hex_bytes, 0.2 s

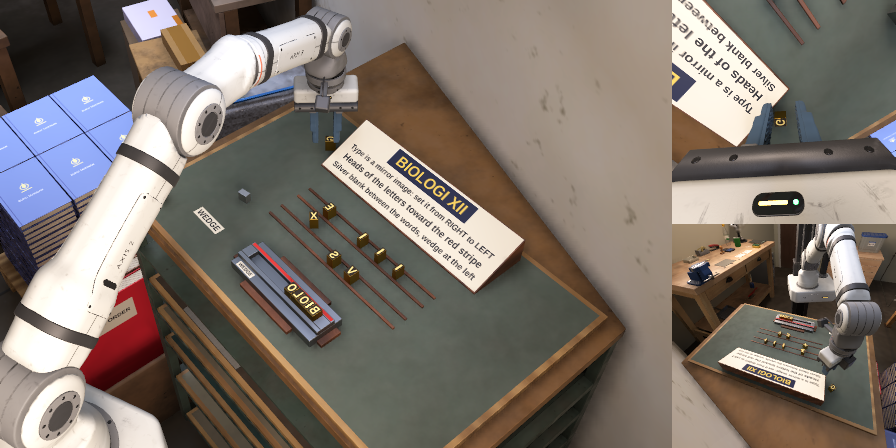R -17 1003 1118, -1 100 0, -100 -1 -3, 27. Camera 1092, 0 75 67, 100 0 0

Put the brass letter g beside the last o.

6987C384C80880685CC0E
